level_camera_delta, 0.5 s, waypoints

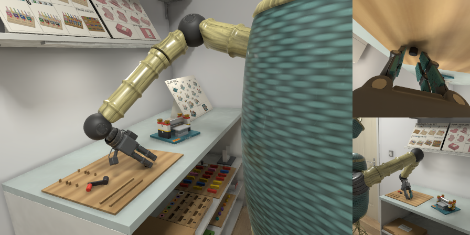R -137 357 828, 57 71 42, -60 0 80, 36. Base. Camera 395, -2 24 97, 100 7 0

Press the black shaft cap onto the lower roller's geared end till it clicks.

R500503501500500500480
